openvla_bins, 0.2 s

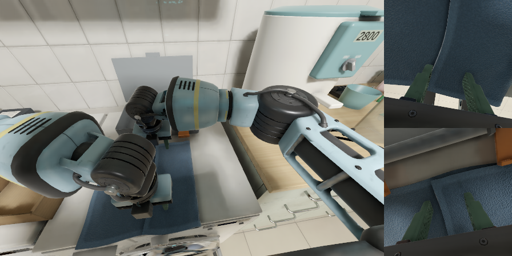R -126 69 488, -2 62 78, 99 -7 8, 50. L -100 208 341, 0 74 68, 99 -8 8, 48. Base. Head -7 43. Camera 426, 0 -73 -68

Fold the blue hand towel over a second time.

113 115 114 128 128 128 102 113 115 113 128 129 127 103 128 128 128 128 128
